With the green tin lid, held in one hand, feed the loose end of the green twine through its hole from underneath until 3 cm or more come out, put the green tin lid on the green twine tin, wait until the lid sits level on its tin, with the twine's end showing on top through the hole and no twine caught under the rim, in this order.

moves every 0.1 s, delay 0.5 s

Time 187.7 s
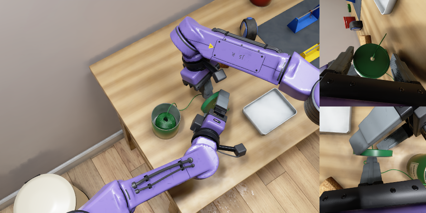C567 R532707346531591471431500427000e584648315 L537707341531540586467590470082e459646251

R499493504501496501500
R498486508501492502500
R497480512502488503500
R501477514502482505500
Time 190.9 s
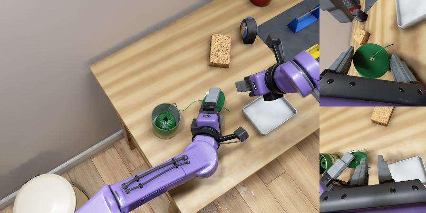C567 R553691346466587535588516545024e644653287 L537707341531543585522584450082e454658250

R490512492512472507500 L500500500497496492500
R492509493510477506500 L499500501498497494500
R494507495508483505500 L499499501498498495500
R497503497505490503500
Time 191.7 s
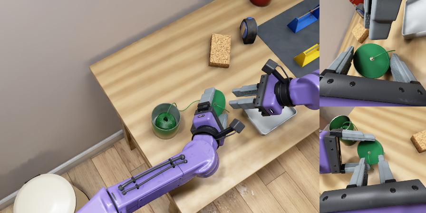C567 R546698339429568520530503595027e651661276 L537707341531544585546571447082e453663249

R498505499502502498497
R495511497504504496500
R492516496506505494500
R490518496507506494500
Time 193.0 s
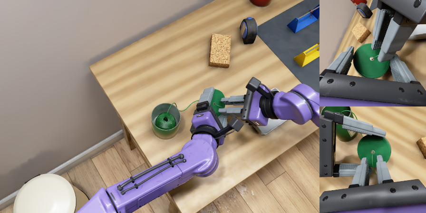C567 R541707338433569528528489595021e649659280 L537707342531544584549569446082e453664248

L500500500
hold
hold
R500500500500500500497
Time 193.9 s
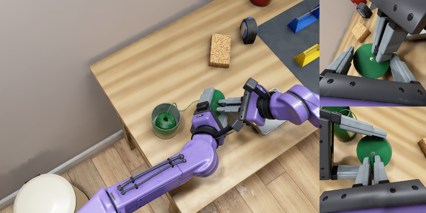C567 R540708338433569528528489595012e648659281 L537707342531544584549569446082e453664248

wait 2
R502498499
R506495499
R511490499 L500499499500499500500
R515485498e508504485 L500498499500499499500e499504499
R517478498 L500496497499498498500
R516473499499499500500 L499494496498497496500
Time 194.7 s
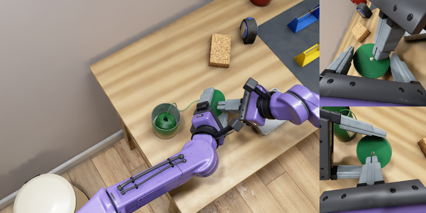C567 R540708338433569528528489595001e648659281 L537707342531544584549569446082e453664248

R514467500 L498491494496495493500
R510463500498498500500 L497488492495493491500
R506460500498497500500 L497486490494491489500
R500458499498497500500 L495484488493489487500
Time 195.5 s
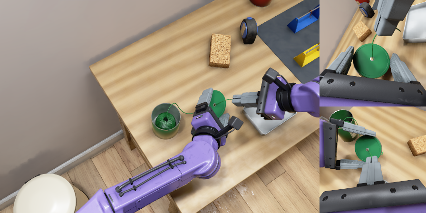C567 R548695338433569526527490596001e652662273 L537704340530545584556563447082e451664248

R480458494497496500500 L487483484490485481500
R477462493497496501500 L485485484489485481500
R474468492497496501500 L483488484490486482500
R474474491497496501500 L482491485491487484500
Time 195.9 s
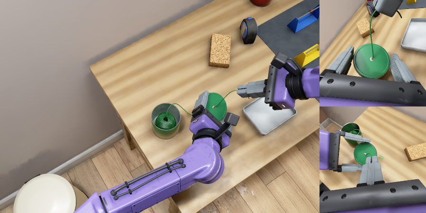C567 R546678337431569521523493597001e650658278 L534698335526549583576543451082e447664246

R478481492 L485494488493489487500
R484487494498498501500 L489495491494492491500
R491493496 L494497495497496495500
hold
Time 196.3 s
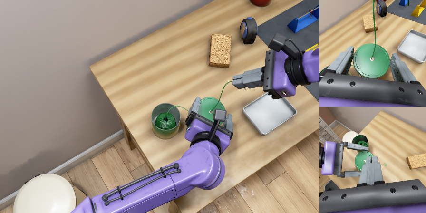C567 R540665336430570516519497598001e646653284 L530692330523553582590521461082e444664244

hold
hold
R499498503 L495501501
R497496506 L489501503
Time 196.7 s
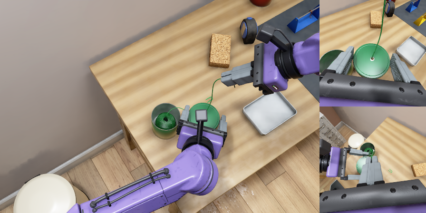C567 R532658333429570511515500599001e641647290 L525690325521557579596502473082e440665241

R494493510 L480502505
R492491514 L473503507
R491489517 L466504509
R490488518 L463504510
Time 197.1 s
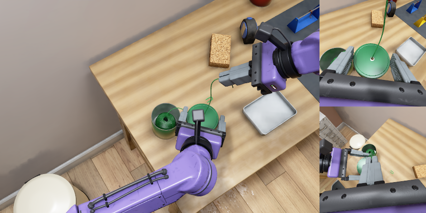C567 R532657333429569510515500599001e641647290 L524689325521557579596501474082e439665241

R490488518 L464505509e484508484
R491490517 L469507508
R493493514e488495509 L475510506
R495496511 L481512505
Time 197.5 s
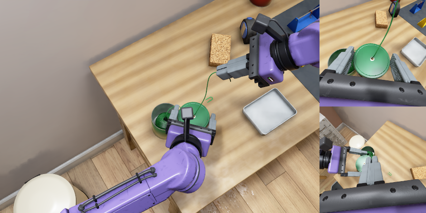C567 R529654337429569510515501599001e638644293 L516690327521557579596501474082e434666237

R496498508 L488511503
R498498506501500500500 L493509502
R501500504 L496507501
R504501504 L498508500
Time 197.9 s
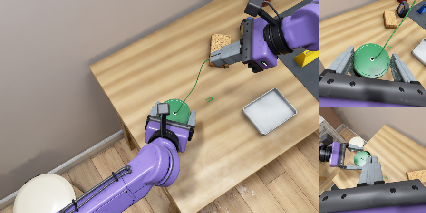C567 R526651343429569510514501599001e633640296 L505693330521557579596501473082e429669232

R506502505 L500509500
R506502505 L501511500
R504502503 L501511500
L500510500
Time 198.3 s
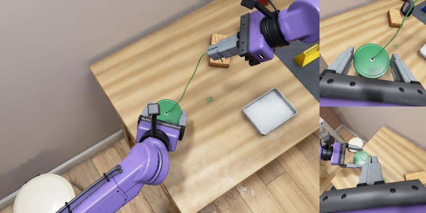C567 R525650346429569510514500599001e631640297 L502696331521557579596501474082e428670231

L500508500
L500506500
hold
hold
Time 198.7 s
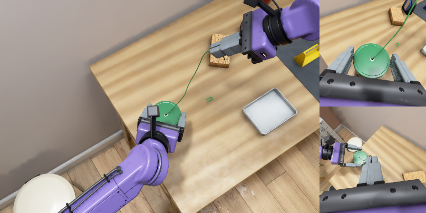C567 R527651347429569511514500599001e632640297 L502699331521557579596501474082e428672230

hold
L499502500499500500514
hold
hold
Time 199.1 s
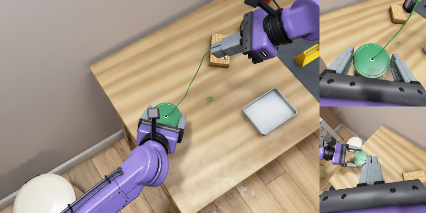C567 R527651347429569511514500599001e632641297 L502702331522557579596500474082e429674230

hold
R500500500
R501506501 L500497499
R502514503 L500493499
R505528507499501499500 L500486497
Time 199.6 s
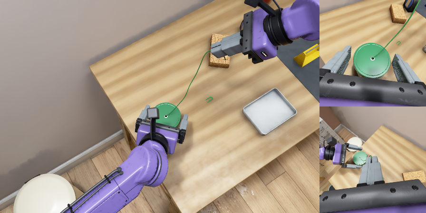C567 R527651347429569511514500599001e632641297 L501702331522558579596500474094e429674230

R507540510499501498500 L499480494
R508551512 L496475484
R508556512500501498500 L493472474
R508557511500501498500 L490470464
R507555510500501498500 L489469457
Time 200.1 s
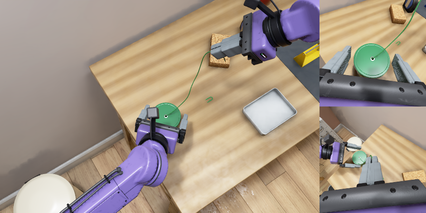C567 R528654348429569511514500599001e633641297 L501701331521558579596500474094e428673230

R506551508500501498500 L488469455
R505546506500501498500 L488472456e480488471
R503543504500501498500 L490477464
R503542503 L493483473
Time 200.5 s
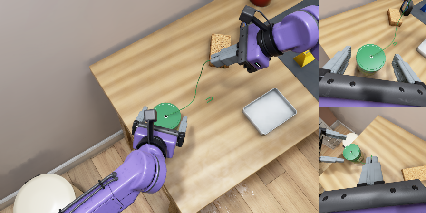C567 R530671352430571511516500599001e634645296 L500692325522558579596500474094e425669228

R502541503500501498500 L496490484
R502538503
R502531503
R502524502500501499529
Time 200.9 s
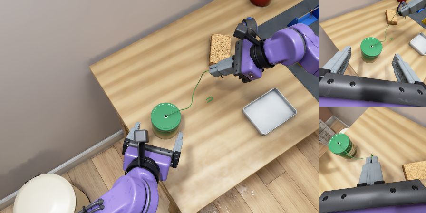C567 R532690355432573511517500599001e635649296 L495681309521557579596500474094e416663217

R501514501
L500499499
R500502500500500500500
R500500500500500500509
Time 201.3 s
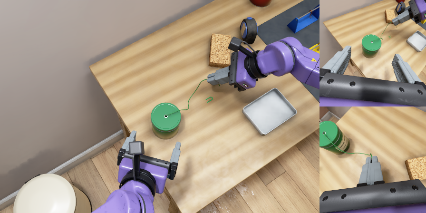C567 R533702356434574512517500598001e634650297 L494679305521558579596500474094e415661214

R503493499 L500500500
R506483499500500500523
R512467498
R517453497500500500522
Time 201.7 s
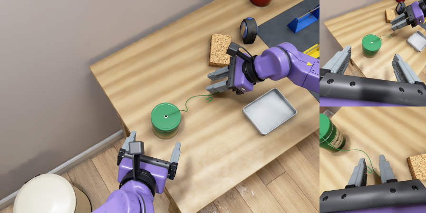C567 R533707356434574512518500598030e634651298 L494678305522558579596500474094e415661214

R520444496
R522441495500500500509
R519448496
R515460497
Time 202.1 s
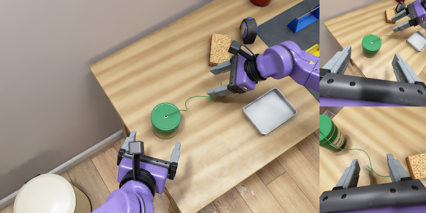C567 R535704356434574512518500598062e634651297 L494678305521558579596500474094e415661214

R508476498
R504489499
R501496500
hold
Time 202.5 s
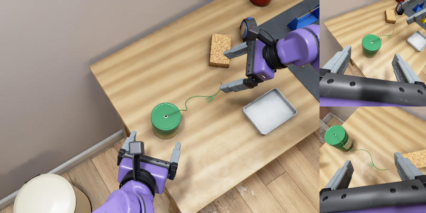C567 R542683355434574513518500598094e640650291 L494678305522558579596500474094e415661214

hold
hold
hold
hold
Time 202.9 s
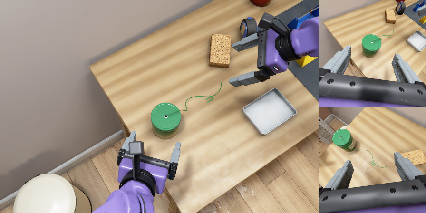C567 R544677354434574512518500598094e641650290 L494678305522558579596500474094e415661214

hold
hold
hold
hold
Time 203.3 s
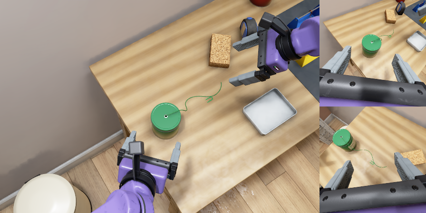C567 R544677354434574512518500598094e641650290 L494678305521558579596500474094e415661214

hold
hold
hold
hold
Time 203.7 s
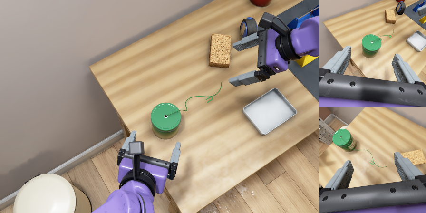C567 R544677354434574512518500598094e641650290 L494678305521558579596500474094e415661214

hold
hold
hold
hold
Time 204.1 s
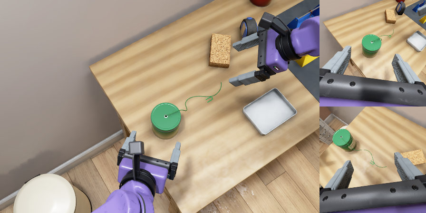C567 R544677354434574512518500598094e641650290 L494678305522558579596500474094e415661214

hold
hold
hold
hold
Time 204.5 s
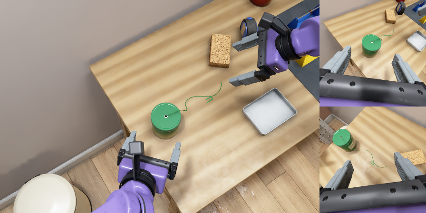C567 R544677354434574512518500598094e641650290 L494678305521558579596500474094e415661214

hold
hold
hold
hold
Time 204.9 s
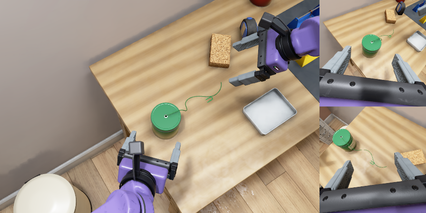C567 R544677354434574512518500598094e641650290 L494678305521558579596500474094e415661214

hold
hold
hold
hold
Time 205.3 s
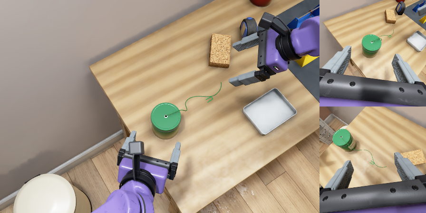C567 R544677354434574512518500598094e641650290 L494678305521558579596500474094e415661214

done
